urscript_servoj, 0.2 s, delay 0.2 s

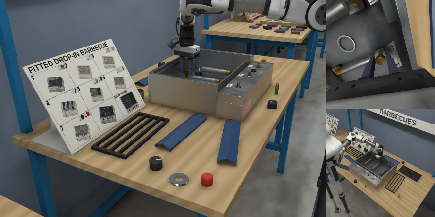R joints -26 99 113 92 80 68 -141, 762 -156 81, -1 0 -100, 98 -20 -1, 31. Torso joints 671. Base. Camera 149 1122 543, 46 -79 -42, -87 -49 -2
servoj([-0.4454, 1.7356, 1.9645, 1.5982, 1.3983, 1.1804, -2.4588])
rq_move(182)
set_torso([0.671])
set_base([0.000, 0.000, 0.0000])

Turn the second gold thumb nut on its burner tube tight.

servoj([-0.4451, 1.7360, 1.9645, 1.5999, 1.3987, 1.1800, -2.4611])
rq_move(254)
